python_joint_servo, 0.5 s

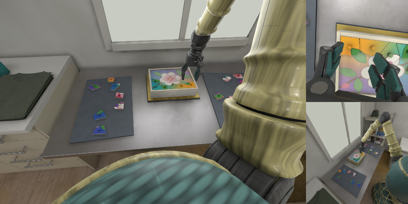R joints 155 21 -30 118 -9 -30 8, 537 -561 926, 0 0 -100, 59 81 0, 67. Torso joints 585. Base. Head -32 50. Camera 116 -41 1430, 55 -34 -77, -52 -85 0
arm.servo_j([2.712, 0.371, -0.522, 2.064, -0.151, -0.526, 0.137])
arm.gripper.move(0.067)
torso.move(0.585)
base.move(0.000, 0.000, 0.000)
head.move(-0.550, 0.872)

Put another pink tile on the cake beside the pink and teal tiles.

arm.servo_j([2.865, 0.513, -0.750, 2.061, -0.323, -0.545, -0.185])
torso.move(0.586)
